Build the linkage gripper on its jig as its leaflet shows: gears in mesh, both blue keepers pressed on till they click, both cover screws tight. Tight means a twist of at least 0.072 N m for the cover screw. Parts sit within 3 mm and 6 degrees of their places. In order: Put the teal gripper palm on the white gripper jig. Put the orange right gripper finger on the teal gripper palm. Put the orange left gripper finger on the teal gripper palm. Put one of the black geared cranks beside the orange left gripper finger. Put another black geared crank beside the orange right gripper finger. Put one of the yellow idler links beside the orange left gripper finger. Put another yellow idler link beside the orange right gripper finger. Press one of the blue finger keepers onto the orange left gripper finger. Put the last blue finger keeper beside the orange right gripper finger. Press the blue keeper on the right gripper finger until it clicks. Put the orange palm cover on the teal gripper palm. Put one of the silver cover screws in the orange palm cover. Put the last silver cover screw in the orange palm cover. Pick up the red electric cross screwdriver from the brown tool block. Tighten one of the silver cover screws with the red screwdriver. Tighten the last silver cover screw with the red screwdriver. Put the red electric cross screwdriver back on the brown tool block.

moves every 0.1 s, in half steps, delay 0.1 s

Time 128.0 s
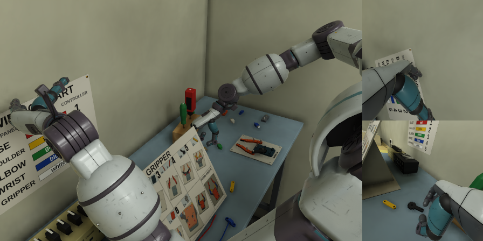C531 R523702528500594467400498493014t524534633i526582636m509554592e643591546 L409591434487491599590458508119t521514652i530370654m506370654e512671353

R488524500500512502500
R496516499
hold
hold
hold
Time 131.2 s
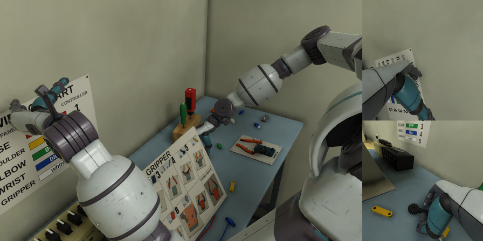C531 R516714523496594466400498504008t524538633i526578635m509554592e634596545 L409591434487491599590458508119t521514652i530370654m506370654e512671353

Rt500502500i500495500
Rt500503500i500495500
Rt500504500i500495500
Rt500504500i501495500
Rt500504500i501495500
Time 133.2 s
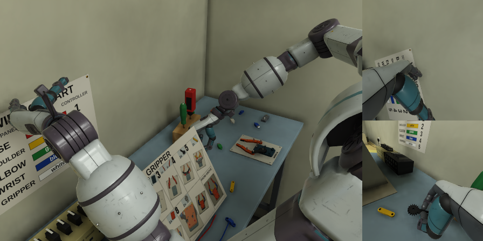C531 R522704525496594467400497503000t524542633i527569636m509555583e640590546 L409591434487491599590458508119t521514652i530370654m506370654e512671353

R604478530498492500500m500500499
R603478533500492500500t501505498i501495497m500500498
R608488532500492498500m500500497
R608492532500492498500t501506498i501494497
R608496530498492500500t501506497m500501498
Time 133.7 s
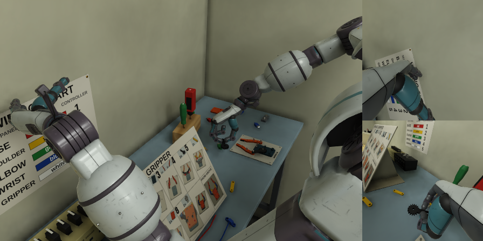C531 R548699532499594467400498497000t524542634i527569636m509555581e664586543 L409591434487491599590458508119t521514652i530370654m506370654e512671353

R608498530498492500500
R610500533500492498500
R608502532500492498500
R604508530500492498500
R594512528500492500500
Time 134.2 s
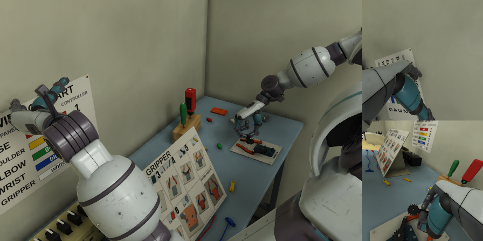C531 R576698540501595468401497490000t524542634i527569636m509556579e683581536 L409591434487491599590458508119t521514652i530370654m506370654e512671353

R579516524500494500500
R561520519498496498500t501505498i501495497m500500499
R538524512498496498500
R519524506t500503499i500497498m500499501
R506516501m500499503
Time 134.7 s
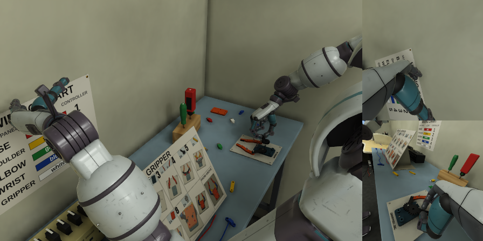C531 R592703545502595468401497485000t524542634i527569636m509556579e690578533 L409591434487491599590458508119t521514652i530370654m506370654e512671353

hold
Rm500500503
hold
hold
hold
R498504500498502498500
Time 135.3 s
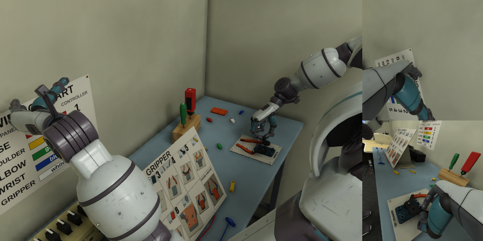C531 R592704545503595468401498485000t524542634i527569636m509555583e689579534 L409591434487491599590458508119t521514652i530370654m506370654e512671353

R496508499499504496500
R496508497
R498504498498502498500
hold
hold
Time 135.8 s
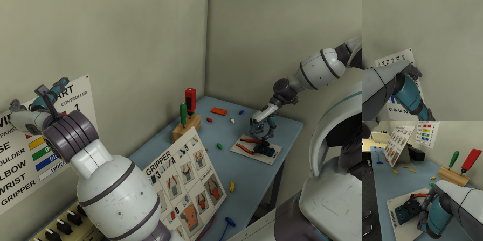C531 R592705545504594467401500487000t524542634i527569636m509555583e688580534 L409591434487491599590457508119t521514652i530370654m506370654e512671353

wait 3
R500502500498500502500
R500506500496498501500
R500508500
R500506500
R500504502
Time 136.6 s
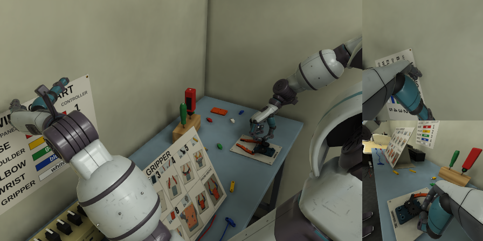C531 R592706544504593465401499486000t524542634i527569636m509555583e687581535 L409591434487491599590457508119t521514652i530370654m506370654e512671353

R500504500
hold
hold
hold
R500504500
R500510500
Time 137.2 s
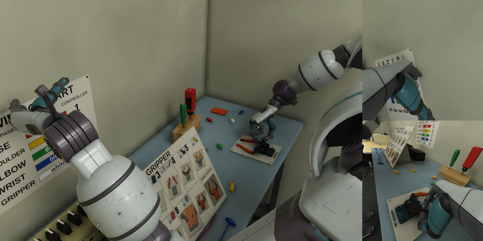C531 R592707544504593465401499486000t524542634i527569636m509555583e687581535 L409591434487491599590457508119t521514652i530370654m506370654e512671353

R500512500
R500510500
R500506500
R500504500
hold
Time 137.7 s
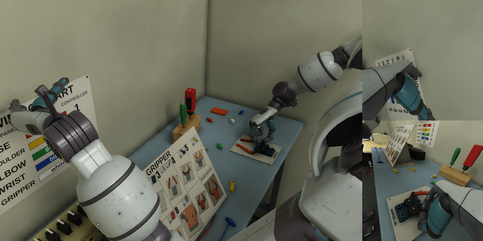C531 R592709544504593465401499486000t524542634i527569636m509555583e686582535 L409591434487491599590457508119t521514652i530370654m506370654e512671353

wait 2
Rt500501499i500498499
Rt500501500i500499500
Rt500499500i500501500
hold
Rt500498500i500502500
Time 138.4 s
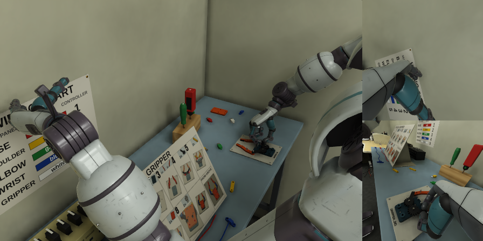C531 R592710545504593465401499486000t524542634i527569636m509555583e685582535 L409591434487491599590457508119t521514652i530370654m506370654e512671353

Rt500498500i499503500m500500501
Rt500498500i499505500m500499505
Rt500500499m500499507
Rt501501500m500500507
Rt500502500m500500505
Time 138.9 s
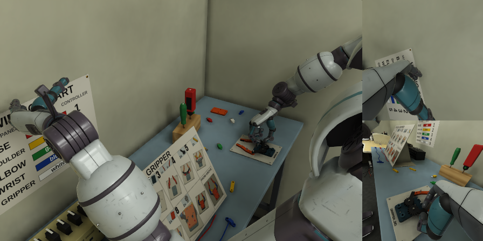C531 R592710545504593465401499486005t524540633i526575636m509554589e685582535 L409591434487491599590457508119t521514652i530370654m506370654e512671353

Ri500500499
hold
R500498500
R500496500
R500490500
R500482500
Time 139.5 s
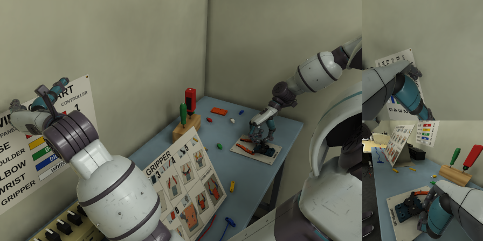C531 R592709545504593465401499486003t524541634i527575635m509554592e686582535 L409591434487491599590457508119t521514652i530370654m506370654e512671353

R498474500
R498470500
R500476502
hold
hold
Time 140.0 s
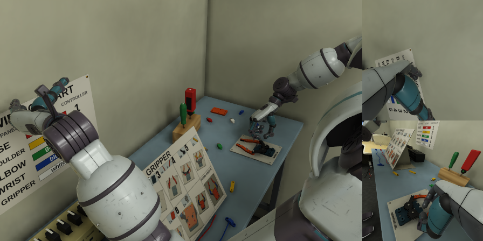C531 R592703545504594465401499486003t524541634i527575635m509554592e688579534 L409591434487491599590458508119t521514652i530370654m506370654e512671353

hold
hold
R495488495t501498500i500502500
R486476489500502502500t500494500i499505500
R464470476500504502500t500493500i499507500
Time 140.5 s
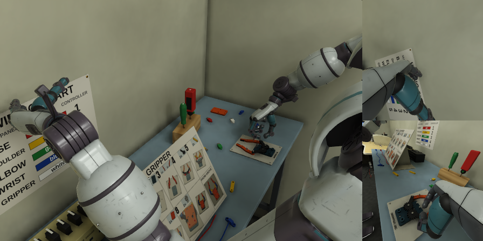C531 R592703544504593465401499486003t524541634i527575635m509554592e689579534 L409591434487491599590457508119t521514652i530370654m506370654e512671353

R444476464500506500500t500494500
R423484449500508500500
R410490443500510502500
R403494437500510502500e457512520
R403496435502510502500
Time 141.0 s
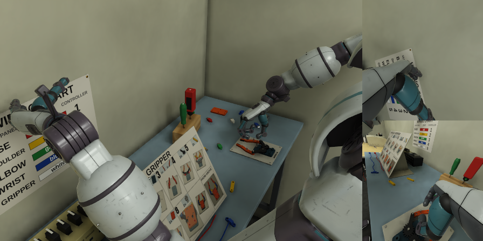C531 R576698535502593464400499492014t524534633i526582635m509554592e686580535 L409591434487491599590457508119t521514652i530370654m506370654e512671353

R398498432502510502500
R396502428500510502500
R403506435500510502500
R405508436502510502500
R412512441502510502500e414506523
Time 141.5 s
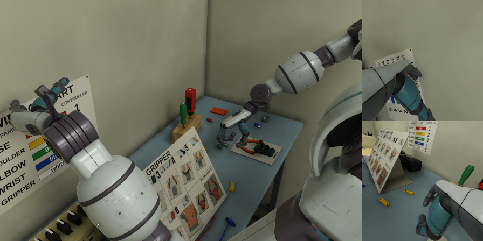C531 R552698518498593464400498501014t524534633i526582635m509554592e671584541 L409591434487491599590457508119t521514652i530370654m506370654e512671353

R421514445502510502500
R432518453502508502500
R443524460
R462526474500504502500
R478524485
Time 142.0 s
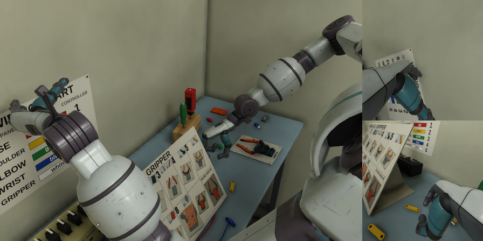C531 R532702505495594465400497508014t524534633i526582635m509554592e651587545 L409591434487491599590457508119t521514652i530370654m506370654e512671353

R493520494
hold
hold
hold
hold
